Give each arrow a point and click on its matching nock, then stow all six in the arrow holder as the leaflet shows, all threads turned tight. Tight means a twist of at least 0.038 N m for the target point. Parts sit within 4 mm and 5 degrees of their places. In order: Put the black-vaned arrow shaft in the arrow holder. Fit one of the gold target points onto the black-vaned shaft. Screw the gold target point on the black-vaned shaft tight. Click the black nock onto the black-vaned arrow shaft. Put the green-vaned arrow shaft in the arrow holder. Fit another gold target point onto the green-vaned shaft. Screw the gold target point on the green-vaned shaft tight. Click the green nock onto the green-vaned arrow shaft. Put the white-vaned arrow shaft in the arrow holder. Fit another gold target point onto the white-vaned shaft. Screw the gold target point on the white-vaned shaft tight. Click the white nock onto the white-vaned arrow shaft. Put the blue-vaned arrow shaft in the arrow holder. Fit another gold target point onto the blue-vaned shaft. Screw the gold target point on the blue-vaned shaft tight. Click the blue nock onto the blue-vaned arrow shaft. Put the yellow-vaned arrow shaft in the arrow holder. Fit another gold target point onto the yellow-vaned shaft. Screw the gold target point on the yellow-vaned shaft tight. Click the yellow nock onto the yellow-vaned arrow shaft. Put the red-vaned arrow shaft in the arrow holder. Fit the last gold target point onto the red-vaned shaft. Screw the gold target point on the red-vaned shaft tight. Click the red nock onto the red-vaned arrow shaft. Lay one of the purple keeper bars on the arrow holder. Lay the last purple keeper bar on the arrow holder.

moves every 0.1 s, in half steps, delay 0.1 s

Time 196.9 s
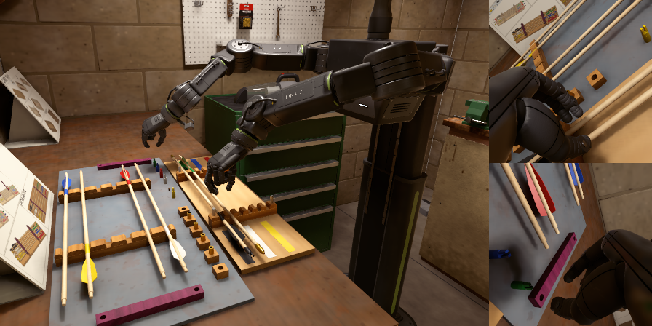C522 R427591520478587545410500456011t513523604i513555605m505537562r492533556l482533550e497525569 L488592441500600500590500543021t513479605i520447605m505443605r492466555l482468550e571520417

R502498500 Lt500495500i500506500m500505500
Lt500495500i500506500m500505500
Lt500495500i500506500m500505500
Lt500495500i500505500m500505500
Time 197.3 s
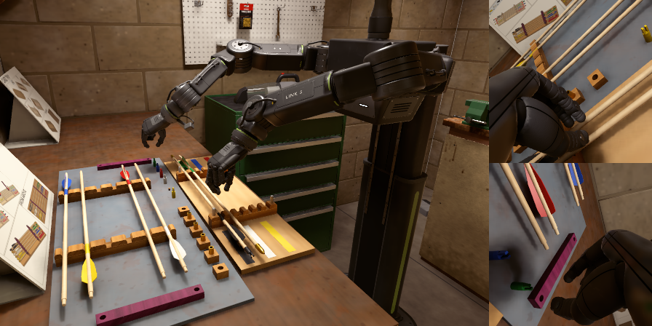C522 R427591520478587545410500456011t513523604i513555605m505537562r492533556l482533550e497525569 L488592441500600500590500543008t513473605i520454606m505450605r492466555l482468550e571520417

Lt500495500m500505500
R504506501 Lt500495500m500505500
R504530501 Lt499495500m500504500
R504552501 Lt500498499i500501499m500501499
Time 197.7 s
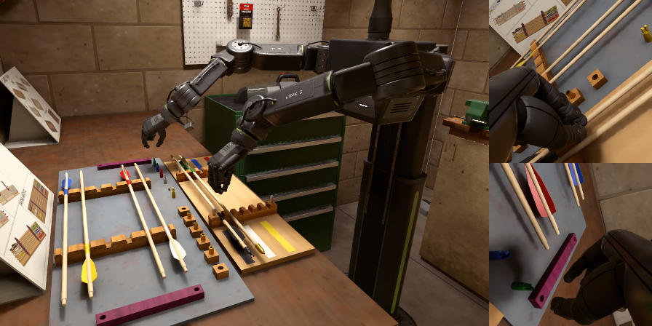C522 R427592520478587545410500456011t513523604i513555605m505537562r492533556l482533550e497525569 L488592441500600500590500543000t513467605i520459605m505456606r492466555l482468550e571520417

R502562502 Lt500493498i499503499m500503498r499500499l500499499
R504558499 L502500500t501491497i499503499m500504498r499500497l501500498
R504550499 Lt501494498i500501499m500502499l501500498
R504538501 Ll500500498
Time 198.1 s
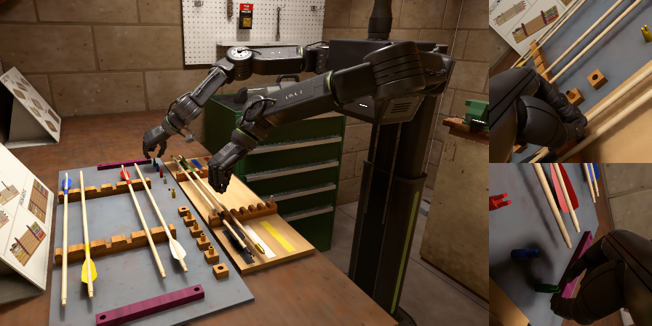C522 R427601520478587545410500456011t513523604i513555605m505537562r492533556l482533550e497531567 L488592441500600500590500543000t512465604i520460605m505458605r491466554l482467549e571520417

R502524502 Lr500499498
Ll500499499
R502502502
Lt501495499
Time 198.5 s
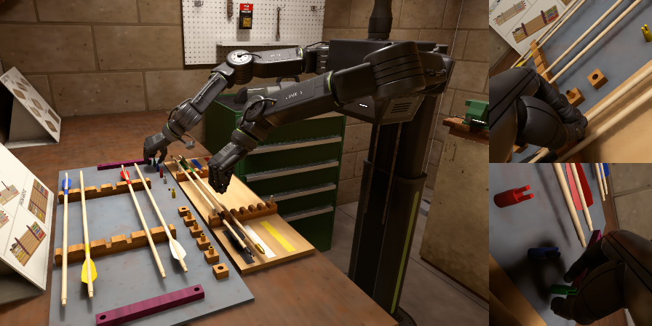C522 R427606520478587545410500456011t513523604i513555605m505537562r492533556l482533550e498534566 L488592441500600500590500543000t512466604i520461605m505458604r491465551l482467547e571520417

hold
hold
hold
Li499500500m500501500
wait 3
Lt501496499i501500500
hold
Lr500500501
hold
Li499501500l500500501
hold
hold
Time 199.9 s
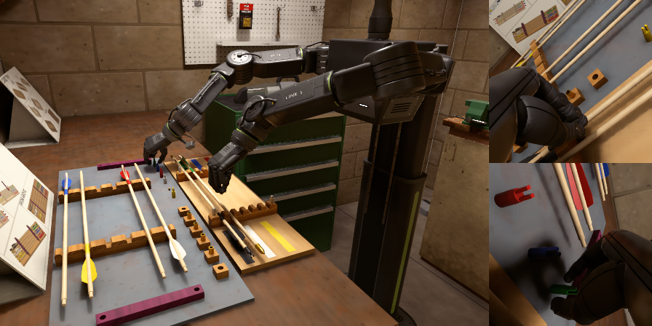C522 R427606520478587545410500456011t513523604i513555605m505537562r492533556l482533550e498534566 L488592441500600500590500543000t512465605i520459605m505458605r491465552l482466547e571520417

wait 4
Ll501500499
Rt500503500i500498500
Rt500505500i500496500
hold
Rt500504500i501496500
Rt500504500i501496500
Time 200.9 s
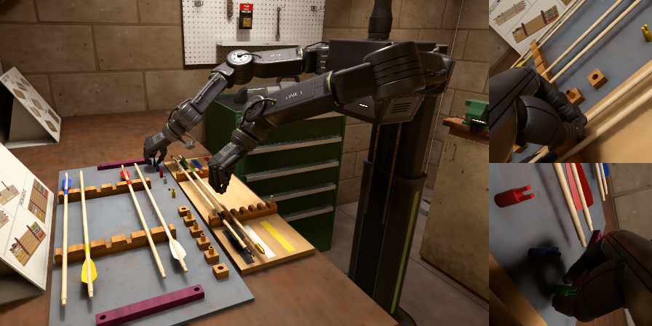C522 R427606520478587545410500456005t513526604i513552605m505537562r492533556l482533550e498534566 L488592441500600500590500543000t512465605i520458605m505458605r491465552l482466547e571520417

Ri501496500
Rt500504500i500496500
Rt500502499i500498499r500500499
Rt500504498i500496498m500500498r500500498l500500499
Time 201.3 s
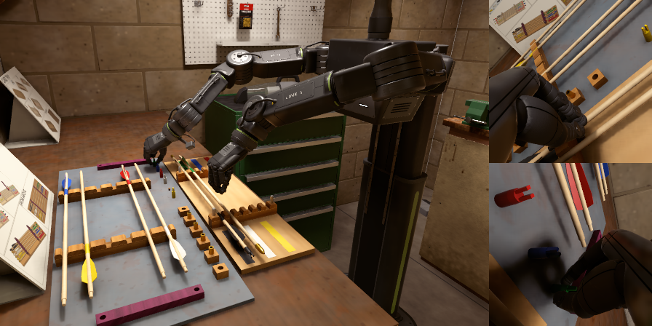C522 R427606520478587545410500456001t513529605i514549606m505537562r492533556l482533550e498534566 L488592441500600500590500543000t512465605i520458605m505458605r491465552l482466547e571520417

Rt501506498i501494498m500500497r500500497l500500498
R502496502i501495499 L502500502
R504480501498502500500t500505499m500500497r500500498l501500498 L502506502
R507462505496500499500r500501498l500501498 L502514502
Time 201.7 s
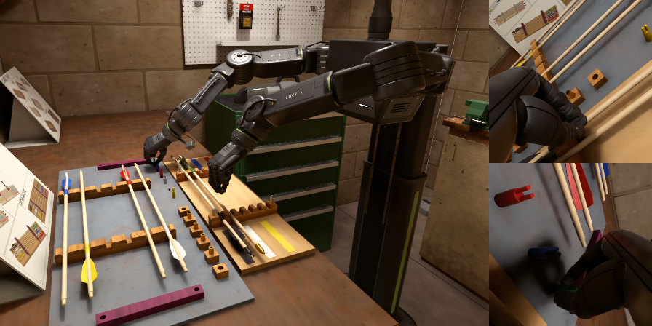C522 R427606520478587545410500456000t513530604i513548605m505537560r492533554l482533548e498534566 L488592441500600500590500543000t512465605i520458605m505458605r491465552l482466547e571520417

R512442512487500496500e497460537 L502520502e496510503
R518434519480498494500 L502522502e491512506
R518440521478498494500 L502520502e491512506
R518452519479498496500 L502518502e493508505
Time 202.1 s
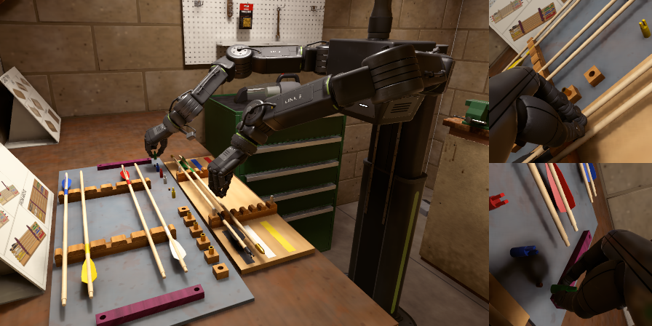C522 R428598521479589540410499456000t512530604i514548605m505537558r492534551l482534546e497528572 L488595441500600500590500543000t512465605i520458605m505458605r491465552l482466547e571521417

R516464517477498496500 L502512500
R515470515475498499500
R516476517471498499500
R516480517468498502500
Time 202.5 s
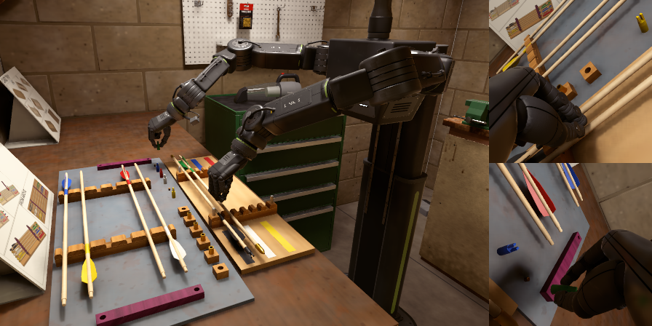C522 R431592523480594528411495455000t512530604i514548605m505537558r492534551l482534546e498524582 L488598441500600500590500543000t512465605i520458605m505458605r491465552l482466547e570522418

R516484519462498503500
R516488519458498506500
R516494517456498506500
R516496517458498506500
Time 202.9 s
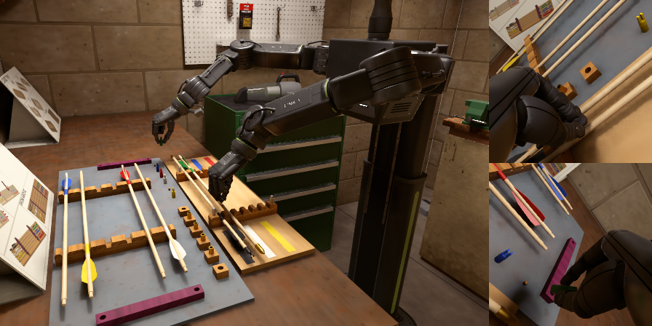C522 R433589525478597508411484457000t512530604i514548605m505537558r492534551l482534546e500525594 L488598441500600500590500543000t512465605i520458605m505458605r491465552l482466547e570522418

R513498516460496503500
R513498514464496503500t502505499
R511500514467496500500
R510500512467496500500
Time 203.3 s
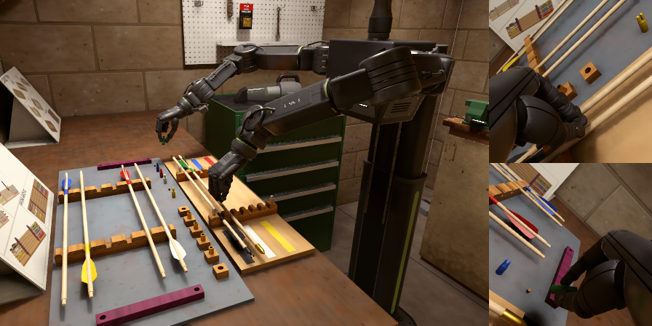C522 R435589527476596485413472460000t512530604i514548605m505537558r492534551l482534546e504530604 L488598441500600500590500543000t512465605i520458605m505458605r491465552l482466547e570522418

R510500512469496498500
R510500512469494496500
R510500512470494493500
R510500512470494491500
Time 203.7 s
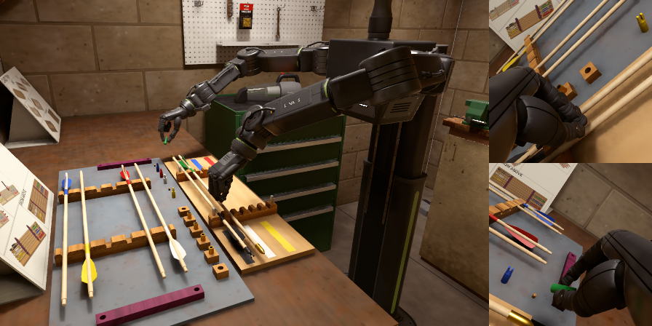C522 R436589529478592467413466464000t514530604i514548605m505537558r492534551l482534546e508533610 L488598441500600500590500543000t512465605i520458605m505458605r491465552l482466547e570522418

R510498510472492491500
R508500511471492489500
R508500511473490487500
R510502510473488485500
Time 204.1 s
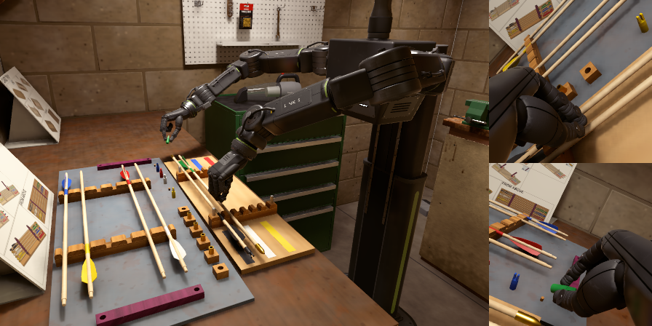C522 R437589530484586452413465466000t514530604i514548605m505537558r492534551l482534546e510535614 L488598441500600500590500543000t512465605i520458605m505458605r491465552l482466547e570522418

R508500511472486483500
R508500513470486479500
R509500515469484477500e481462473
R509502517469484475500e485482474
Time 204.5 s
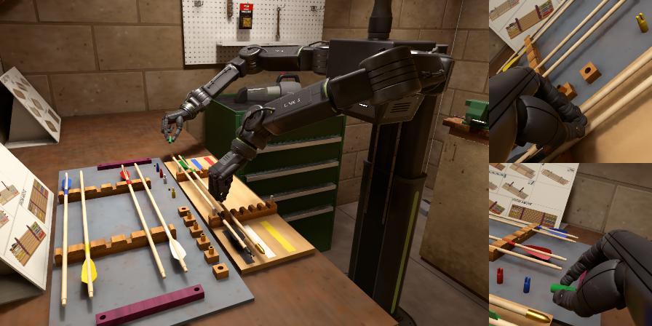C522 R439589531495579439412467465000t514530604i514548605m505537558r492534551l482534546e509530613 L488598441500600500590500543000t512465605i520458605m505458605r491465552l482466547e570522418

R511506516469482477500e488506480 Le498502500
R513508516472484479500e493524487
R515510513474486482500t499505499e496532491
R514514512479490486500e499536494
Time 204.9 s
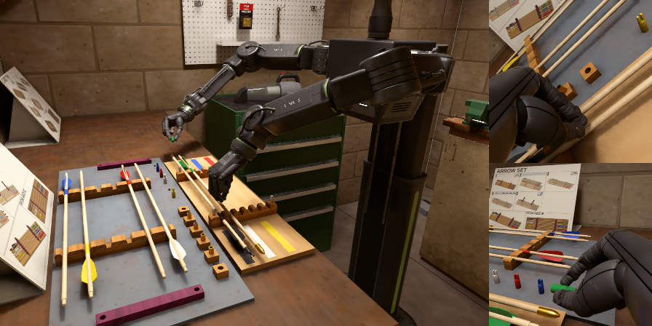C522 R440589534513565425412473462000t514530604i514548605m505537558r492534551l482534546e507529611 L488598441500600500590500543000t512465605i520458605m505458605r491465552l482466547e570522418

R514516512482492489500e501536496
R514522512484496491500
R516530511484498493500
R516538507485498495500
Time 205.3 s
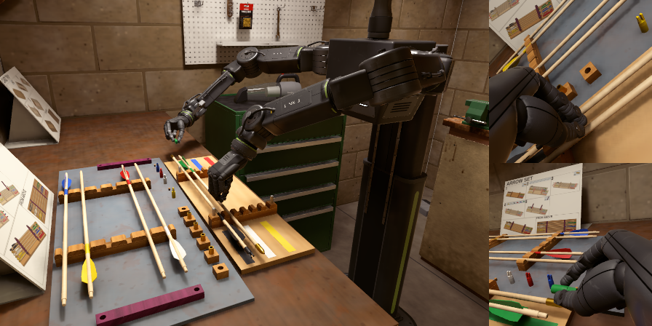C522 R443592536521554419412475460000t512530605i514548605m505537558r492534551l482534546e508535610 L488598441500600500590500543000t512465605i520458605m505458605r491465552l482466547e570523417

R512540500
R505536493
R502524491
hold
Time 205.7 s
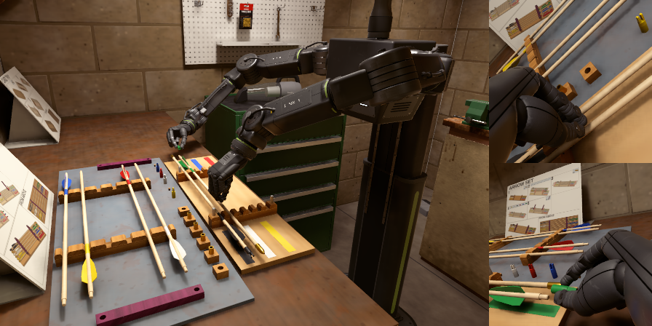C522 R444598536523548416411475461000t512530605i514548605m505537558r492534551l482534546e508541608 L488598441500600500590500543000t512465605i520458605m505458605r491465552l482466547e570523417

hold
hold
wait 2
Rt501505499
hold
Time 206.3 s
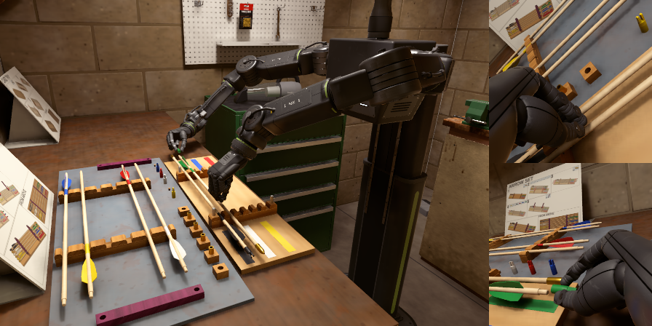C522 R444600536523548416411475461000t512530605i514548605m505537558r492534551l482534546e507542607 L488598441500600500590500543000t512465605i520458605m505458605r491465552l482466547e570523417

R504496497
hold
hold
hold
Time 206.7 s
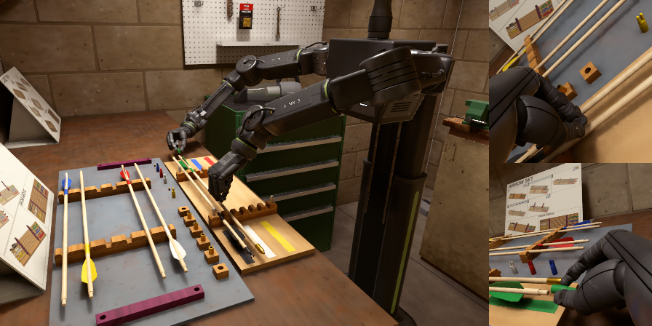C522 R444600535523548416411475461000t513530605i514548605m505537558r492534551l482534546e507542607 L488598441500600500590500543000t512465605i520458605m505458605r491465552l482466547e570523417

hold
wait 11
Rt502505498
hold
hold
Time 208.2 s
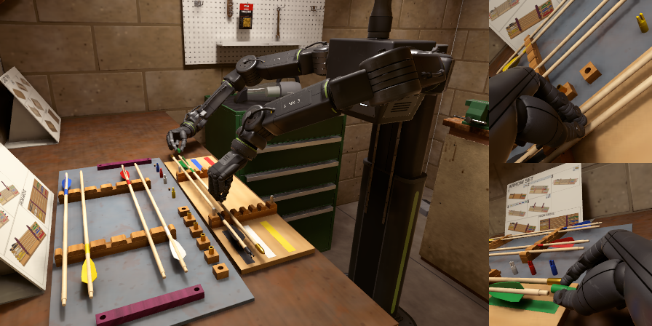C522 R444600535523548416411475461000t513530605i514548605m505537558r492534551l482534546e507542607 L488598441500600500590500543000t512465605i520458605m505458605r491465552l482466547e570523417

hold
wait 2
L504502499
L502510500
L502520498
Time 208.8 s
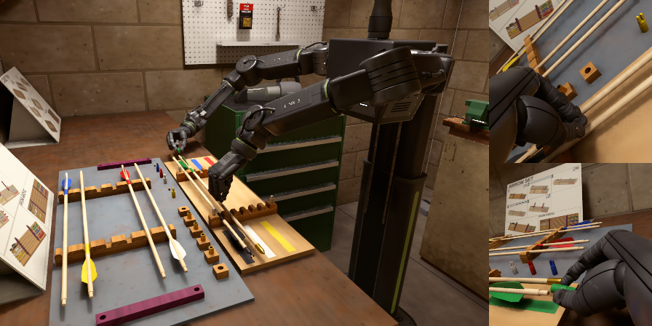C522 R444600535523548416411475461000t514530604i514548605m505537558r492534551l482534546e507542607 L488598441500600500590500543000t512465605i520458605m505458605r491465552l482466547e570523417

L502524498
Rt499505499 L502522498
L504522499t501493497i499507497m500503499
L504526499t501492497
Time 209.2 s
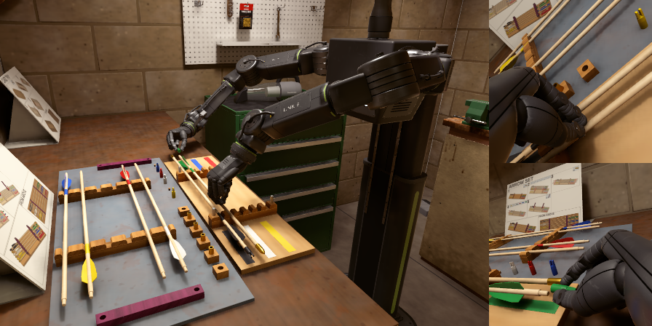C522 R444600535523548416411475461000t514530604i514548605m505537558r492534551l482534546e507542607 L487600441500600500590500543000t512465605i520459605m505459604r491465552l482466547e569524418

L506528499r500500499
L506528499
L506530499
L506532499
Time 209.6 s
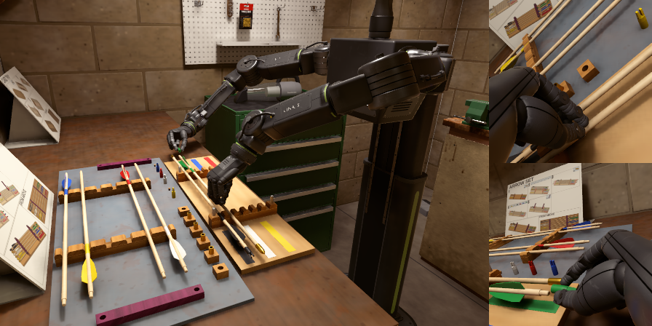C522 R445600536523548415411474461000t513530605i514548605m505537558r492534551l482534546e507542607 L487601441499600499590501543000t512466605i521461604m505460603r492465552l482466547e569525418

hold
hold
R499508492
R500512488 L506534499
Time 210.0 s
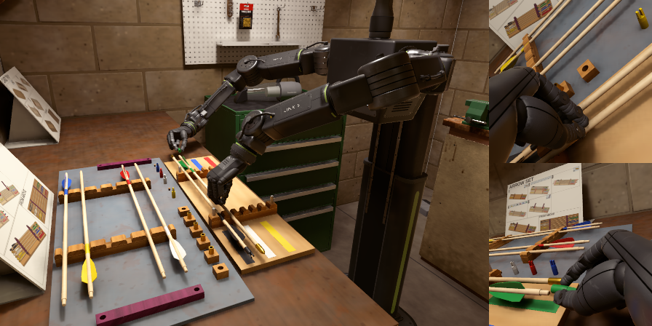C522 R445600536523548415411474461000t513530605i514548605m505537558r492534551l482534546e507542607 L487601441499600499590501543000t512466605i521461604m505460603r492465551l482466546e569525418

R499516486
R500512488
hold
hold
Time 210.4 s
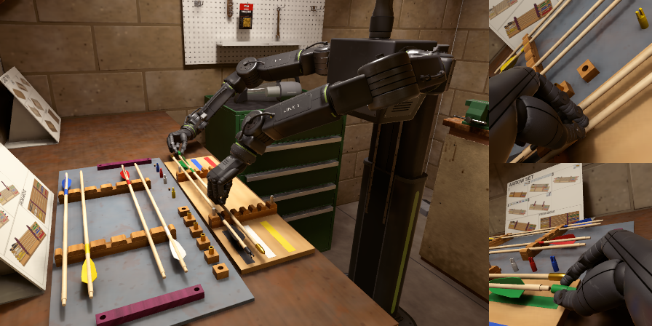C522 R445602534523548415411474461000t513530605i514548605m505537558r492534551l482534546e506544605 L487601441499600499590501543000t512467605i521461604m505460603r492465551l482466546e569525418

R499502496
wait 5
R497502494
hold
R497502494
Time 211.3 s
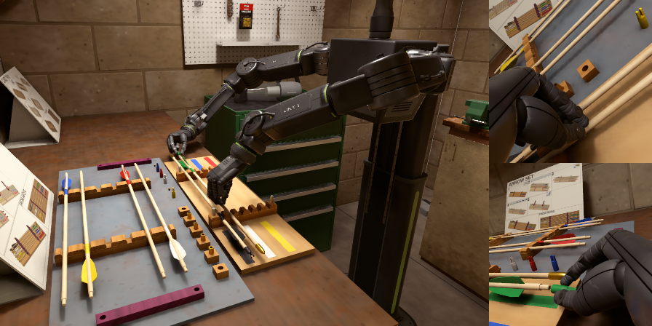C522 R445602534523548415411474461000t513530605i514548605m505537558r492534551l482534546e506544605 L487601441499600499590501543000t512467605i521461604m505460603r492465551l482466546e569525418

hold
hold
R500500498498500500500
R500498500496500499500
R500498502493498497500
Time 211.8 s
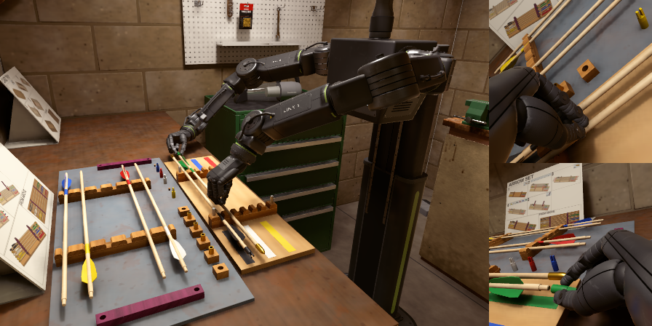C522 R444602534523548415411474461000t513530605i514548605m505537558r492534551l482534546e506544604 L487601441499600499590501543000t512467605i521461604m505460603r492465551l482466546e569525418

R500498502493498497500
R500500498
R499500494t501505498
R500500492
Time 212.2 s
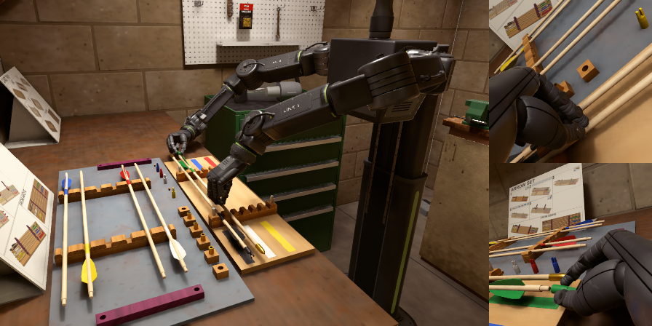C522 R445602534524545414412474461000t513530605i514548605m505537558r492534551l482534546e506545604 L487601441499600499590501543000t512467605i521461604m505460603r492465551l482466546e569525418

R500502492
R500502490
R500504490
R500504490
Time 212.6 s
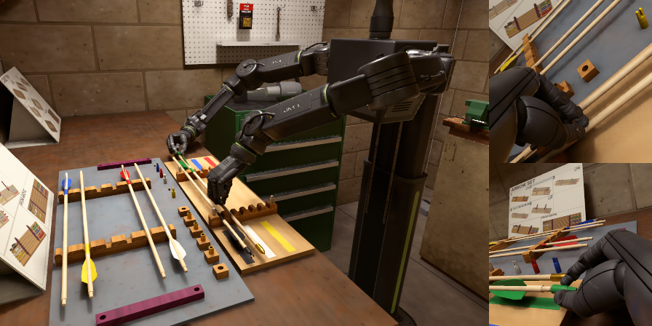C522 R445602533524544414412474461000t513530604i514548605m505537558r492534551l482534546e506546604 L487601441499600499590501543000t512467605i521461604m505460603r492465551l482466546e569525418

R500504490
R498502490
R498502490
R498500490
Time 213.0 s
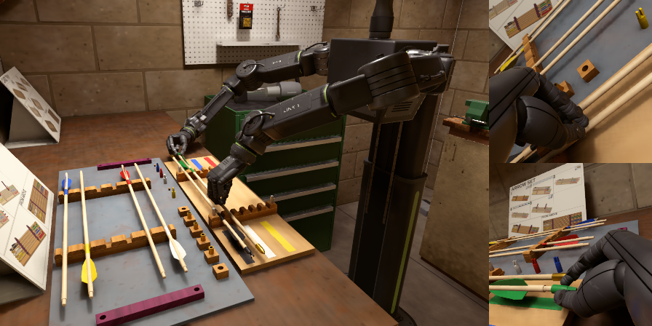C522 R445603532524544414412474461000t513530604i514548605m505537558r492534551l482534546e506546603 L487601441499600499590501543000t512467605i521461604m505460603r492465551l482466546e569525418

R500500492
hold
hold
R499500496
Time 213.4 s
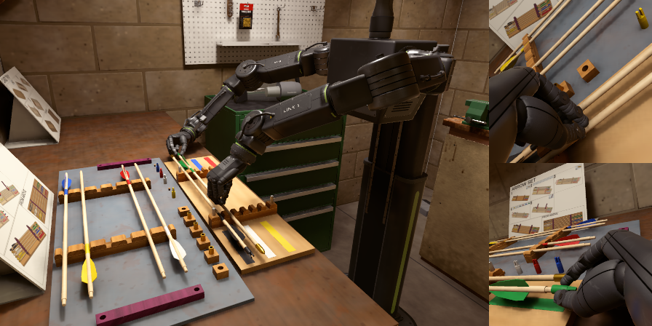C522 R445603531524544414412474461000t513530604i514548605m505537558r492534551l482534546e506546603 L487601441499600499590501543000t512467605i521461604m505460603r492465551l482466546e569525418

hold
hold
R501500494t501507498i500493498m500500499r499501499
R500500492i501493498m500500498r499501498l500500499
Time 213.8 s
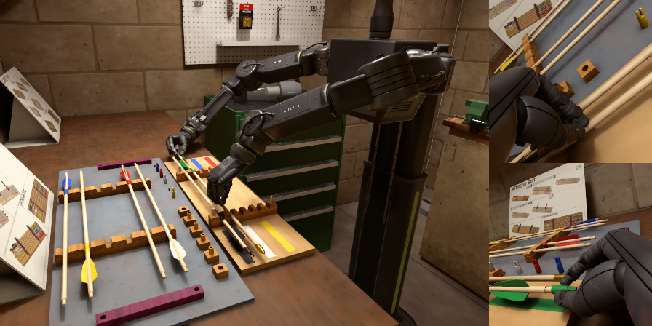C522 R445602531524544414412474461000t513530604i514548605m505537558r492534551l482534546e506546603 L487601441499600499590501543000t512467605i521461604m505460603r492465551l482466546e569525418

R502500491t501508498l500501498
R502500491m500500498r500501498
hold
R501502494t501504498i501495498r500500499
